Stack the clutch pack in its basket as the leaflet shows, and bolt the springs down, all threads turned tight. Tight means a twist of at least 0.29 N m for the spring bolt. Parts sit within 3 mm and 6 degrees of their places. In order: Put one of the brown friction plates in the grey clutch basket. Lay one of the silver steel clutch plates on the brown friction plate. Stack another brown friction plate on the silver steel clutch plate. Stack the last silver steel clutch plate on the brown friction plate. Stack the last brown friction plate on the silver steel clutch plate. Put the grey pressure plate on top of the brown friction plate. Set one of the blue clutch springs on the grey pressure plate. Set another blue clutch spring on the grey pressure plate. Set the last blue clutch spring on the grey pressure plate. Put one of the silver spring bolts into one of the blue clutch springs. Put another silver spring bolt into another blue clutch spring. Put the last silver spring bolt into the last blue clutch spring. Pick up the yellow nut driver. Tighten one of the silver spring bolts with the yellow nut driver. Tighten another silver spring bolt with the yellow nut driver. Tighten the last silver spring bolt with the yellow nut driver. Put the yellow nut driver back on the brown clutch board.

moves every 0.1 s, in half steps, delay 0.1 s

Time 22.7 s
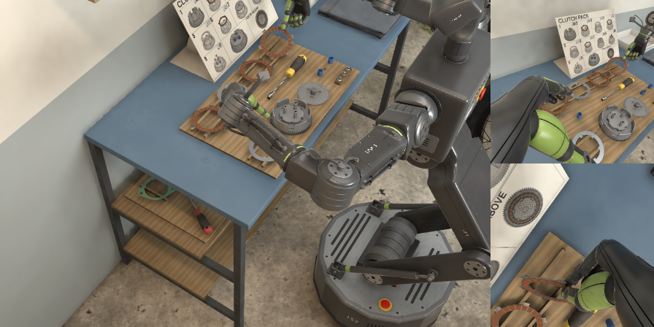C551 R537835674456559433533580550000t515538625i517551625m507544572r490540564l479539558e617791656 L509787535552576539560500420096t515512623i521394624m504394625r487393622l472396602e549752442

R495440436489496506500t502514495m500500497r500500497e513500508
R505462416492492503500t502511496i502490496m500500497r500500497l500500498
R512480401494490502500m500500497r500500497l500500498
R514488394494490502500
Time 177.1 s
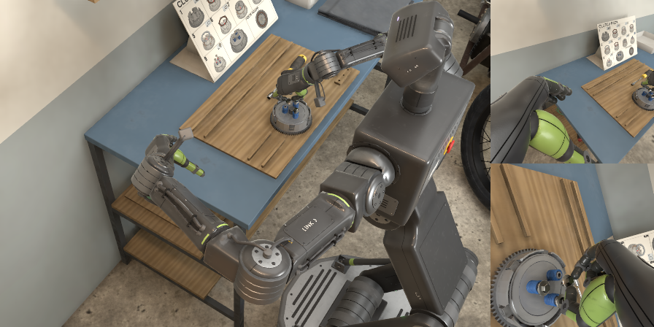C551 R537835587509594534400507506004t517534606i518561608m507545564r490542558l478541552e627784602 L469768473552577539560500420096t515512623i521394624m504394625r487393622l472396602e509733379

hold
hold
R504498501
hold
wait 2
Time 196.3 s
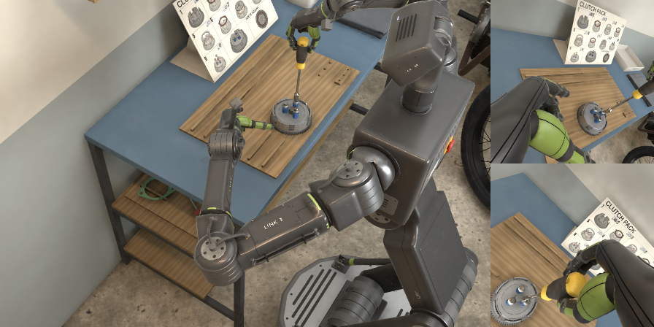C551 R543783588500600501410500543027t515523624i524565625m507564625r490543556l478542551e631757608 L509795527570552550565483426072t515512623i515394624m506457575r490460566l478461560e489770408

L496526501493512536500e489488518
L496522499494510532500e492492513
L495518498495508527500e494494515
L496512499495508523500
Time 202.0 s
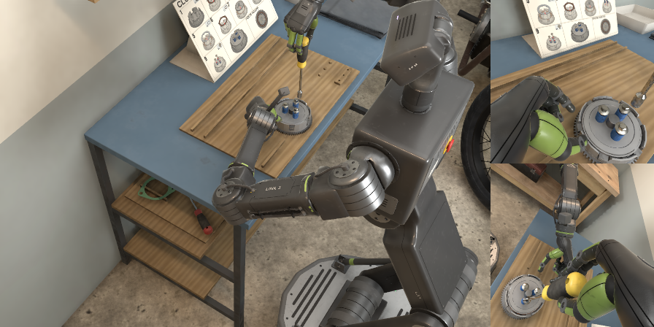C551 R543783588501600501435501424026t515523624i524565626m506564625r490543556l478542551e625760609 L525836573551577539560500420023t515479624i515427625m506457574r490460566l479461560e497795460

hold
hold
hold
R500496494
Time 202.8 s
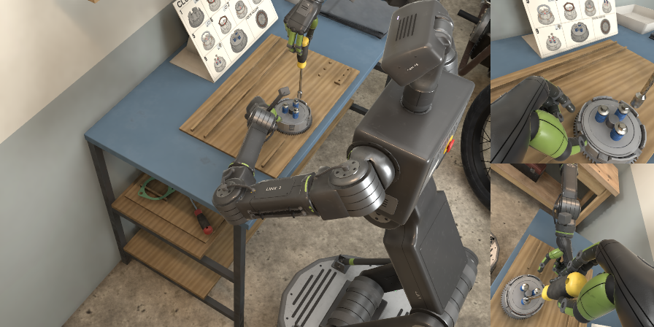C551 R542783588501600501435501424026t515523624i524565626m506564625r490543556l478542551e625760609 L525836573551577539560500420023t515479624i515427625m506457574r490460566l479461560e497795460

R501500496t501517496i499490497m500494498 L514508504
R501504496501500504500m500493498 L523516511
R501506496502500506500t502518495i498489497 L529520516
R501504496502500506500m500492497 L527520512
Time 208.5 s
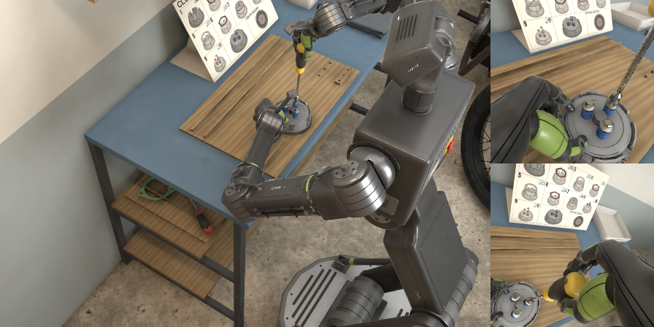C551 R543789588499600500484500599025t514523624i523564625m506563624r490543556l478542551e606745608 L532842577552576539560501420023t515480624i515427625m506457574r490460566l479461560e502799464

R503496501499594498500e436400469 Lt500491499i501509499m500500497r500500497l500500498
R502498499500598500500e442424467 Lt500486498i501514498l501500497
R502498499500584500500e457448473 Lm500500497r500500497
R504496499500546500500 Lt498495499i499504499m500500497r500500497l501499497
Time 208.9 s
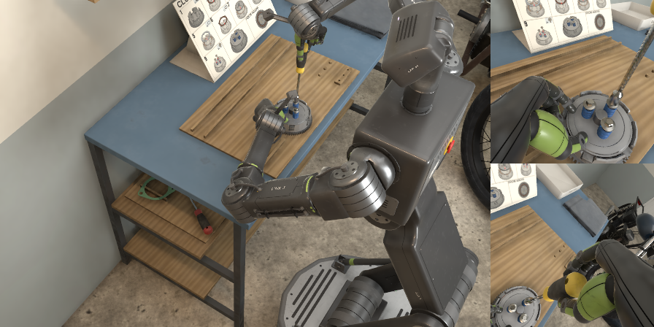C551 R544788588500600501550499586025t514523624i523564625m506563624r490543556l478542551e595728601 L532842577552576539560501420010t518471623i517436624m506457571r490460563l479461557e502800464

Lt498503501i499498501m500500497r500500497
Lt498506501i499495501m500500497r500500497l500500498
Lt498508502i499493502m500500497r500499498l500500498
Lt498504501i499496501m500499499l500499499
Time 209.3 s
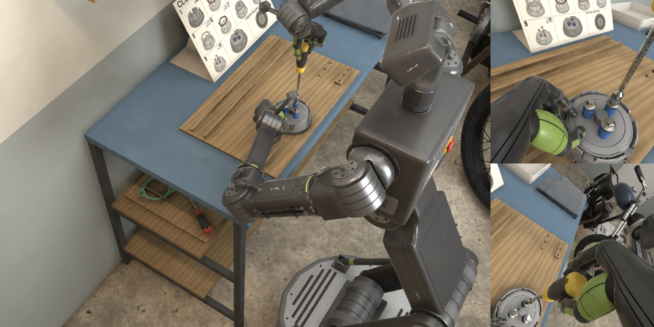C551 R544788588500600501560499580025t514523624i523564625m506563624r490543556l478542551e594728601 L532842577551576540560501420006t518468622i517437623m507457567r490460560l479460554e502800464

Lt497504502m500499501r500499501l500500501
R497496497 Lt497505502i498495502m500500503r500500502l500500502
R495498498e496488495 Lm500500503r500500503l500501503
R495498498t502511498i499494498m500496499e496484493 Lt497506501m500500503
Rt500502500i500499500m500499500 Lr500500502
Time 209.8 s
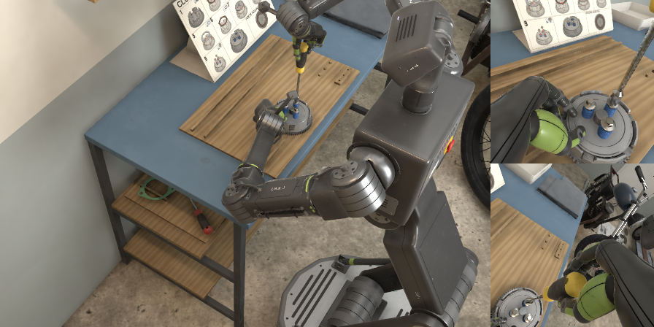C551 R544788588500600501560499580025t514523624i523564625m506563624r490543556l478542551e593726600 L532842577552576540560501420006t518468623i516437624m507456570r490459562l478460556e502800464

Rt500498500i500502500m500502500 Lt498507501m500500502r500500502l501500501
Rt500497500i500504500m500504500
Rt500497500 Ll500500501
Lm500500501
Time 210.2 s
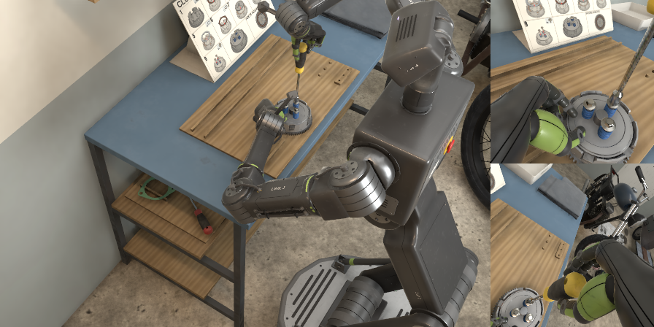C551 R543788588500600501560499580030t514520625i523566626m506565625r490543556l478542551e593726600 L532842577551576540560501420006t518468623i516438624m507456572r490459564l479461557e502800464

Rt500502500i500503500m500503500r500500503l500498504 Li499494501l500500501
Rt501503500i500503500r500499504l500499503 Lt497509501i499490501r500500501
R501498497500484500500t501496500i500510500m500510501r500498507l501498506e508490499
R499498498500442500500r500499504l500500503
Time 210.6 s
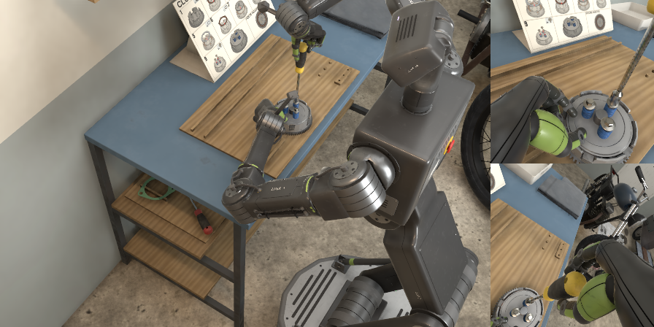C551 R543788588500600501560499580034t514521625i523570626m506569625r490542559l478540553e593726600 L532842577552576540560501420010t518471623i516437624m507456572r490459564l479461558e502800464

R499498498500404500500m500507500r500501503l500500503e558492516 L501512496t497500501i499498502
R501498497500390500500r500500502l500500502
R504498499502390499500
R502498499502390499500e607528522
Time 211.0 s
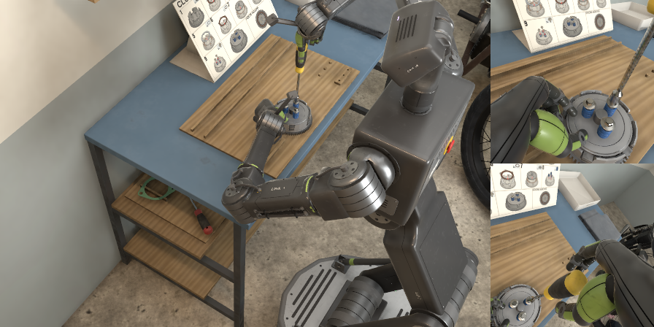C551 R543788588500600500494500600048t515515625i523578626m506578625r490541564l478540558e610726604 L532842577552576540560501420012t518473624i517436625m507456573r490459565l479461559e502800464

R499498498502392499500r500500502l500500501
R499498498500392500500r500500502
R501498497500396500500r500499501
R502498499500404500500l501499501e583538495
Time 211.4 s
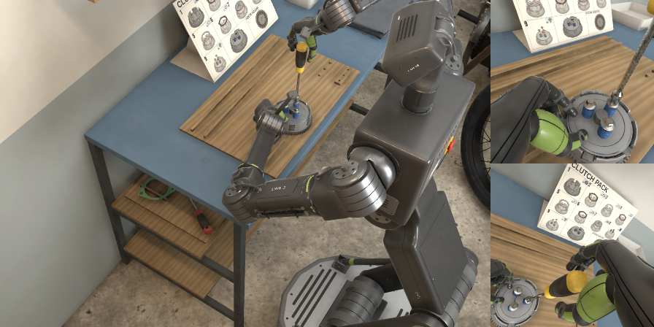C551 R543788588501600500424500565048t515515625i523579626m506578625r490541566l478540559e633735606 L532842577552576540560501420012t518473624i517436625m507456573r490459565l479461559e502799464

R500498500500412500500
R498498501500416500500
R500498500498418501500
R500498500498418501500
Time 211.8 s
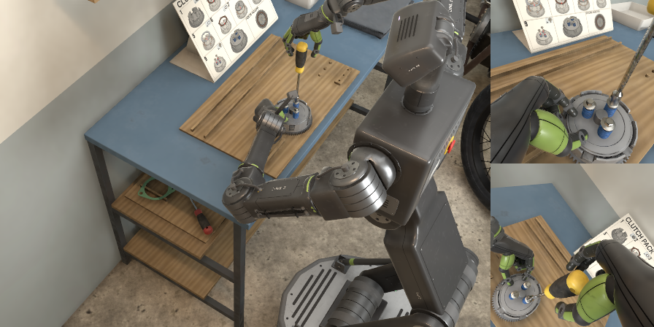C551 R543788588501600501400501504048t515515625i523579626m506578625r490540566l479539560e641740605 L532842577551576540560501420012t518473624i516436625m507456573r490459565l479461559e502799464

R499498498500416500500
R497498499500414500500e463514510
R499498498500410500500
R501500497502400499500
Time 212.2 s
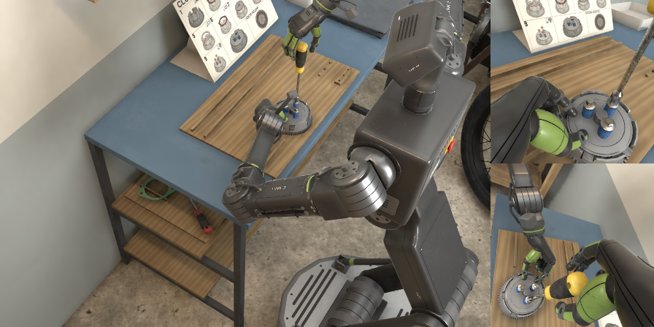C551 R543788588500600500417500444048t515515625i523579626m506578625r490540566l479539560e634742607 L532842577551576539560501420012t518473625i516436625m507456573r490459565l479461559e502799464

R499498496500428500500t500510500i500490500m500491500
R499498496500508500500t500513500i500488500m500488500
R502498499500576500500t500512500i500487500m500488500
R504496499501596502500t500501500i500498500m500499500
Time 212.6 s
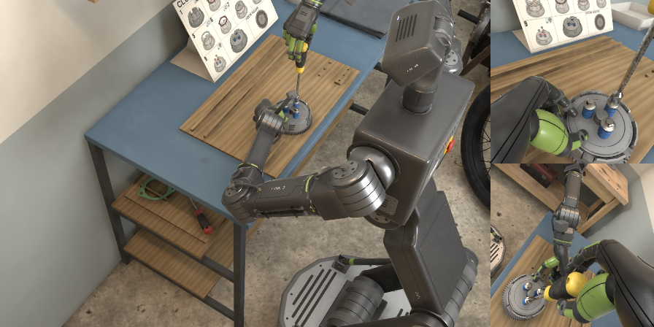C551 R543788588500600501431501428029t515524625i524569626m506569625r490540566l479539560e634743608 L532842577552576539560501420012t519474625i517437625m507456573r490459565l479461559e502799464

R503498497501592502500t501507498i500497499m500499499r500500499l500500499
R499498496499588503500t502514496i499495498m500496498r500500497l500500497
R497498497499586503500t503517495i499492497m500493497l501500497
R499496498501586502500r500500497
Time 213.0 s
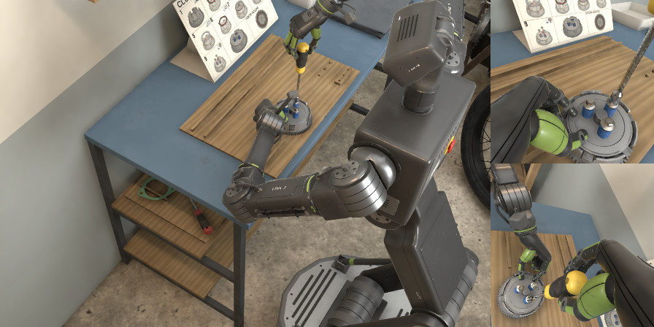C551 R543788588500600500401500487027t515526624i524568626m506569625r490540564l479539558e641743606 L532842577551576540560501420012t518473625i516436625m507456573r490459565l479461559e502799464

R499496498500588500500t502516496i499489498m500491498r500500497l501501497
R499496498499588503500
R499496496499594503500r500500497l500500498
R499498498500602500500m499492497r500500497l500500498
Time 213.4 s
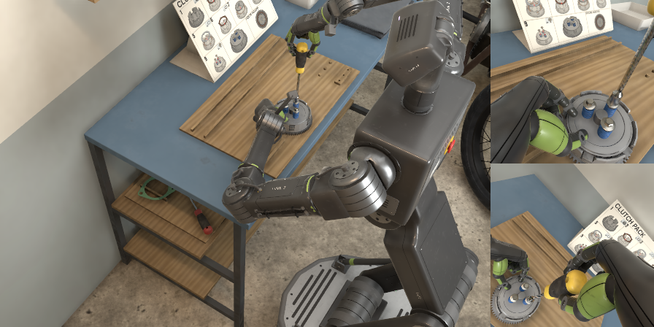C551 R543788588500600500410500543026t515526624i524567626m507568625r490540561l479540555e636742607 L532842577552576540560501420012t518473625i516436625m507456573r490459565l479461559e502799464

R497498499499608498500e386458501
R499498498500610500500
R499498498499612498500i498491497r499501498l500501498e383448479
R501498496499612498500m500493498e392426463
